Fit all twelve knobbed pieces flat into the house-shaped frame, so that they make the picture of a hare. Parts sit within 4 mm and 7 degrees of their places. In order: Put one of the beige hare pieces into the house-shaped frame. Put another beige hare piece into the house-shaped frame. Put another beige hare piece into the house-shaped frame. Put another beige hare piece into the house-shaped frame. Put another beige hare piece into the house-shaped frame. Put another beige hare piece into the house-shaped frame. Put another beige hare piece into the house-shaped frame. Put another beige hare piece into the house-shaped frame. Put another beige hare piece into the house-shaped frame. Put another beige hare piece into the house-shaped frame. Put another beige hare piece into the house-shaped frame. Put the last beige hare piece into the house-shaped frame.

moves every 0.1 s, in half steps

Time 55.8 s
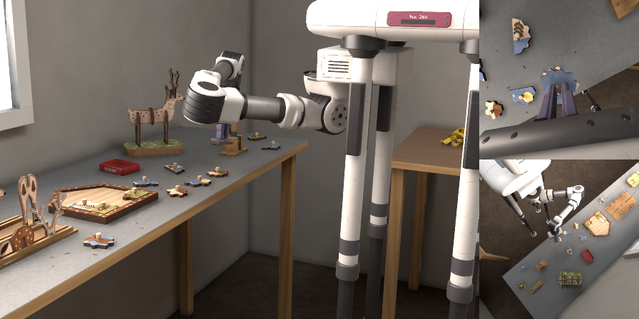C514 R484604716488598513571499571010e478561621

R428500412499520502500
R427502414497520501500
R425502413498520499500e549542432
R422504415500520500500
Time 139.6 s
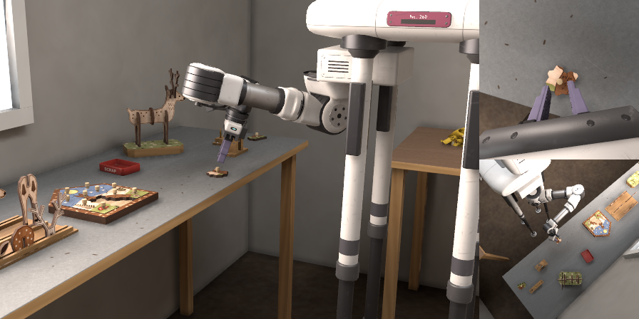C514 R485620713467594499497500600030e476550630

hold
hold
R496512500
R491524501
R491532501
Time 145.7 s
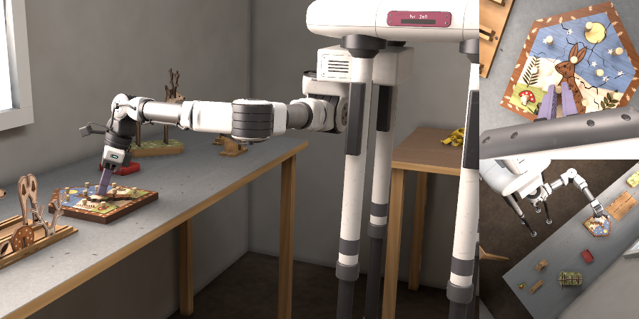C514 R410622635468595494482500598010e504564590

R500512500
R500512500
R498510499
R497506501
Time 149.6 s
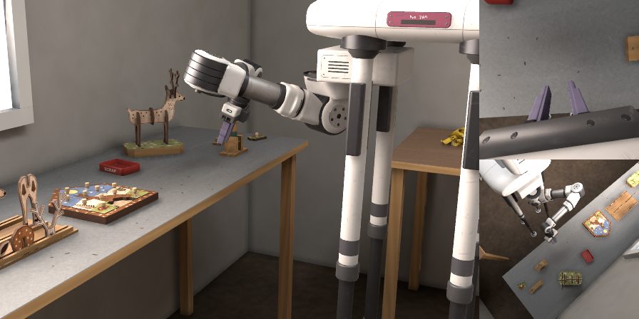C514 R487608727466593512534500594030e477543633

R559500599500520500500e461512622
R558500601502520501500e464536626
R558502601502518501500e476530624
R556500601502518501500e493510623
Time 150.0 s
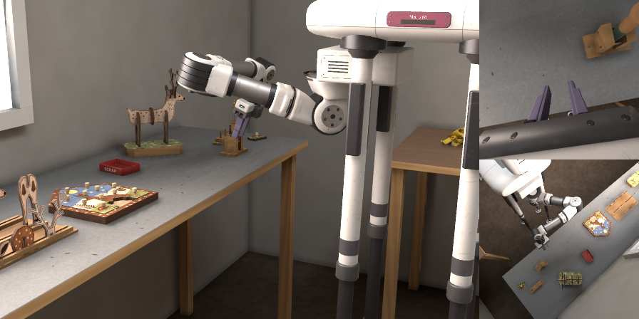C514 R498608745467593516545500589030e471546658

R556498602502518501500
R553500604502518501500
R553504604500516500500
R550502605502516501500
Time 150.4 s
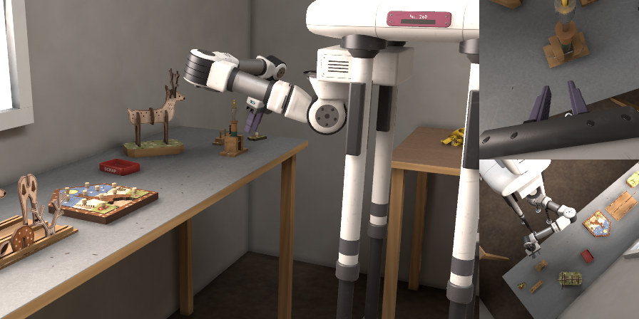C514 R510608768470593520557500582030e473546682

R550502605502516501500
R546502605502516501500
R543504606502516501500
R541506607502516501500
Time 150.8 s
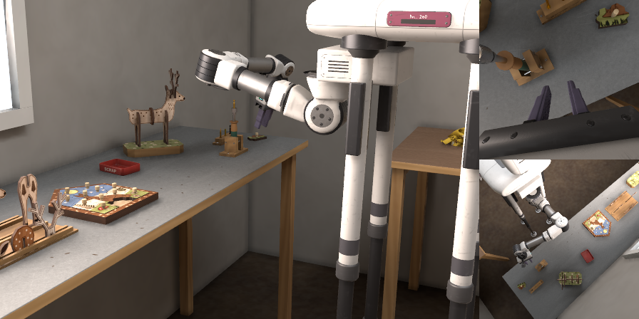C514 R519609790471593524566500575030e480548703

R535508609502514501500
R528510611502514501500
R519514613502514501500
R506518613502512501500
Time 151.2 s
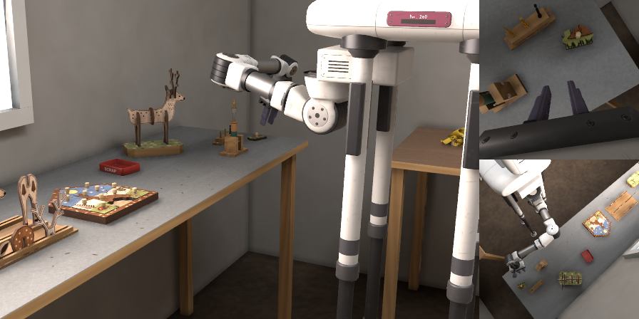C514 R524611813474593527573500569030e490552720

R489524612502510501500
R477526605502510501500
R473528593502508501500
R477526573502506501500
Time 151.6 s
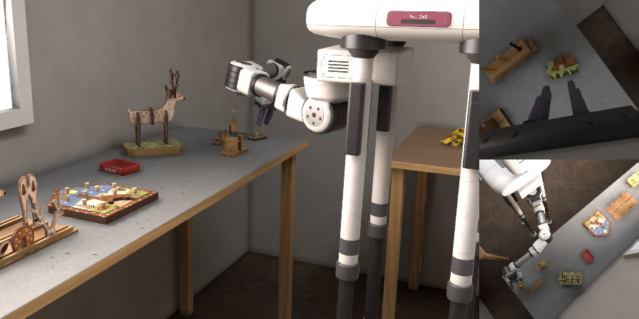C514 R521616833475592529577500564030e501558732

R483528547502504501500
R487524527
R491516511
R494506504
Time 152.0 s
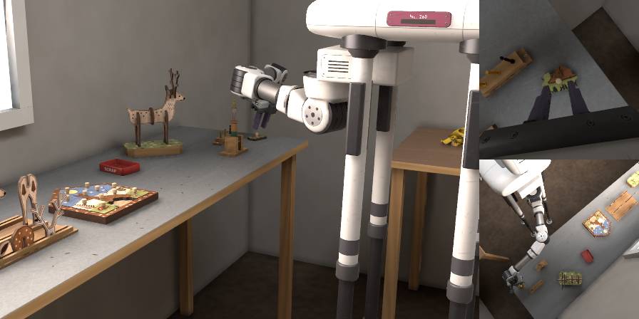C514 R519621838476592530577500563030e505562736

R497502501
hold
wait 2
R497512503
R493524508
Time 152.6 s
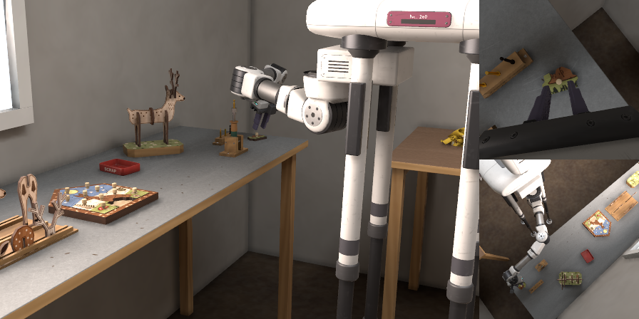C514 R518621839475592530577500563030e505563736

R490532509
R492528510
R495522507
R496516505
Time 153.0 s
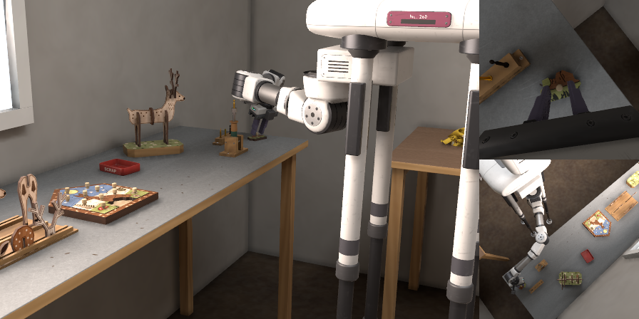C514 R517627841475592530577500563030e506566737

R497510501
R499504502
R500502500
hold
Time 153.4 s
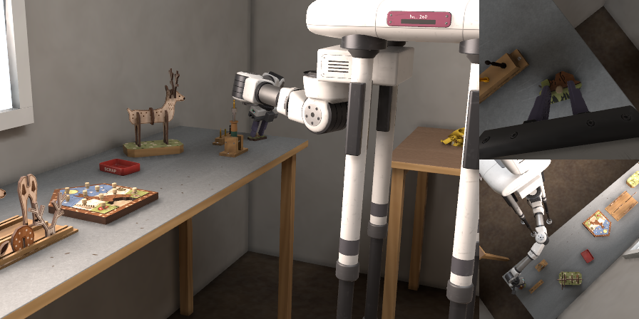C514 R517628841476592530577500563030e506567737

hold
hold
R500498500500500500470
hold
hold
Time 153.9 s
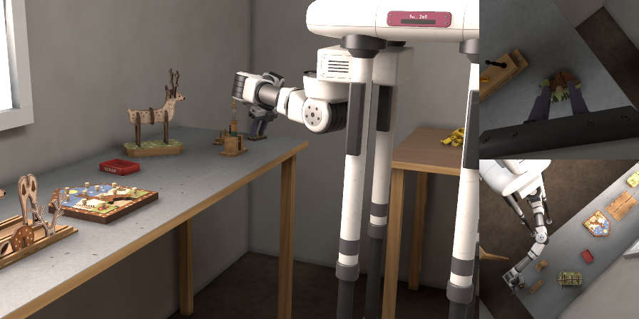C514 R517628841476592530577500563030e506567737

hold
hold
hold
hold
hold
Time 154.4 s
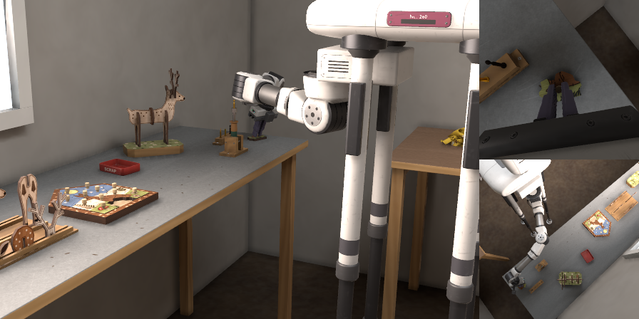C514 R517628841476592530577500563010e506567737

R500494500
R500480500
R502460494
R505440483
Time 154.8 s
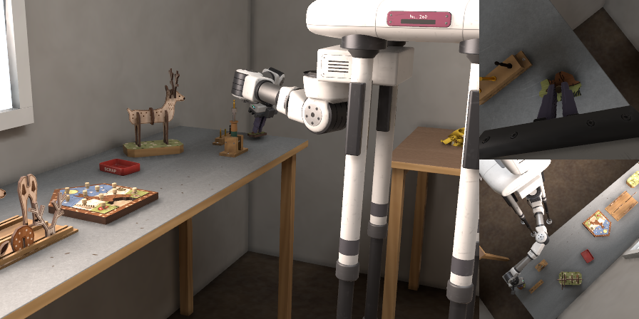C514 R517623840475592530577500563010e506565737

R512424466
R516412450500498500500
R520406441500496500500
R520406435
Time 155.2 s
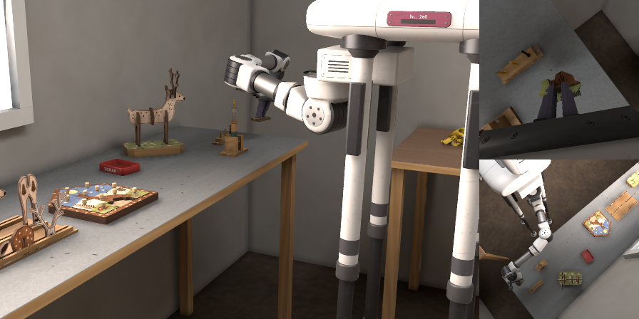C514 R520605830475592531577500564010e500554731

R520408430498496499500
R517410427
R511418420498496499500
R500428409498496499500e464462440
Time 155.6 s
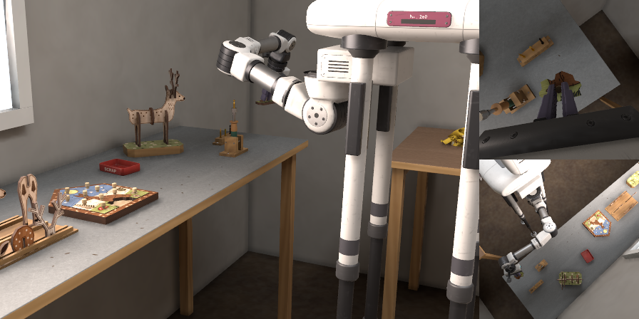C514 R523590817474592530575500566010e495543721

R490440401498496499500e452492437
R482450396498496499500e448500431
R474460394500494500500e450494421
R468466392500494500500
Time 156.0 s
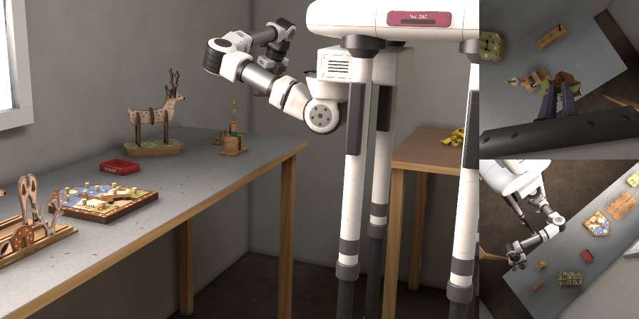C514 R520579796473592529574500568010e485541707

R465472391498494499500
R462478392
R460484391499496497500
R458488390499494497500
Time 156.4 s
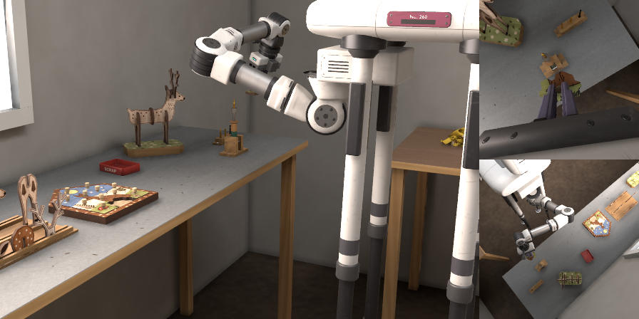C514 R512574771473592528571499570010e477539687

R454490391498494499500
R453492392498494499500e482506385
R451496392498494499500
R451498392500494500500
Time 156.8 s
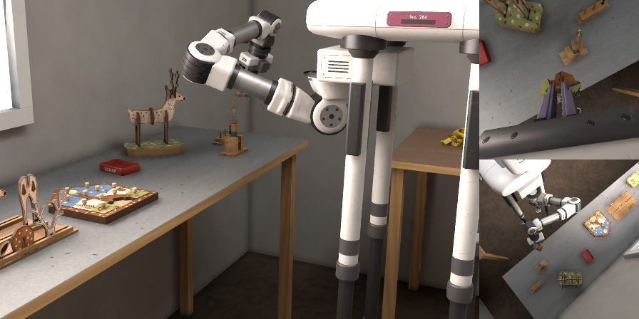C514 R504572752472592527569500573010e472541663

R449500393500494500500
R449502393e510530375
R446504394498496499500e527518364
R448506395498494499500e541512361
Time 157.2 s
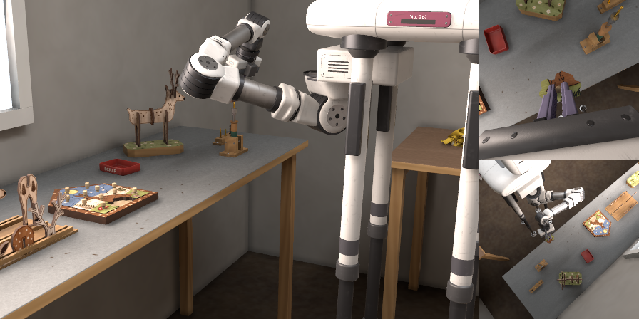C514 R494573730471592526566500575010e474546637

R445508396500494500500e546528370
R445510396500494500500e558528373
R443512397500494500500e563536381
R444514399
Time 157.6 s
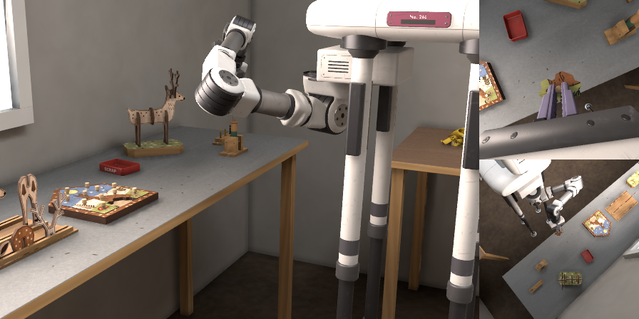C514 R482575706470592525563499578010e486552611

R443518401500496500500
R440522402498494499500e568546418
R438524402497494501500e577534421
R438526404499494502500e575538433
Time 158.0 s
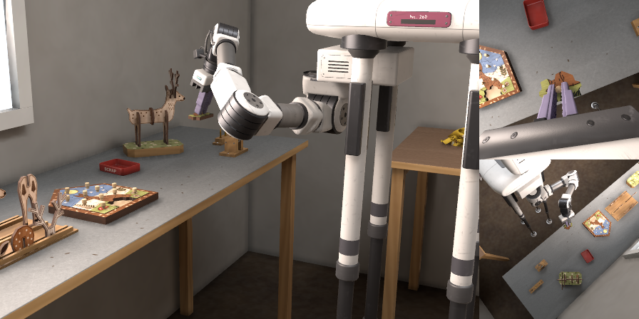C514 R470580686469592524561500580010e499562594

R436532407
R433536410500496500500
R432542412498494499500
R432546416
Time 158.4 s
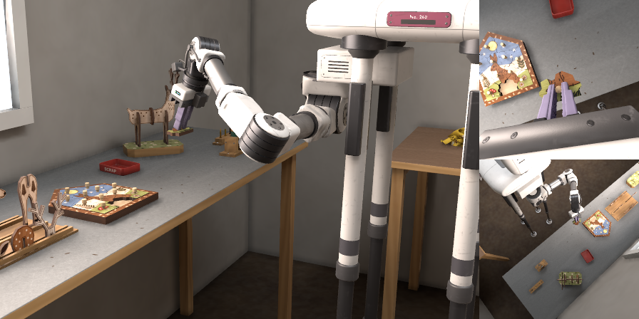C514 R456587668469592523558499581010e511574585

R431550420497496501500
R429554424499496502500
R429556426499496502500
R428558428499496502500
